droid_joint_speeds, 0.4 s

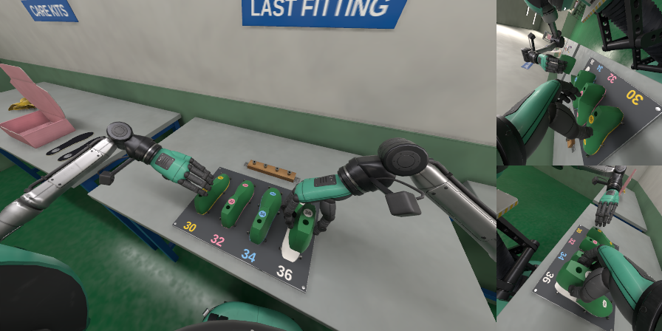R joints 39 47 -37 127 89 -84 -13, 312 -66 996, -26 3 -97, 17 98 -1, 38, tips 16 18 124, 22 71 126, 4 71 125, -12 70 122, -28 88 110. L joints 11 61 -6 109 115 -82 -98, 390 235 970, 27 -34 -90, 40 89 -22, 70, tips 15 -4 125, 21 -89 126, 4 -89 125, -12 -90 122, -27 -91 108. Torso joints 296. Base. Camera 116 17 1355, 70 15 -69, 19 -98 -1

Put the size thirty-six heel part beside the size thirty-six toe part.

[-0.18, -0.01, -0.14, -0.07, -0.19, 0.16, -0.20, 0.76, 0.000, 0.000, 0.000, 0.000, 0.000, 0.000, 0.000, 0.000, 0.000, 0.000, 0.000, 0.000, 0.000, 0.000, 0.000, 0.00, 0.00, 0.00, -0.01, 0.00, 0.00, -0.01, 0.27, 0.000, 0.000, 0.000, 0.000, 0.000, 0.000, 0.000, 0.000, 0.000, 0.000, 0.000, 0.000, 0.000, 0.000, 0.000, 0.000, 0.000, 0.000, 0.000]
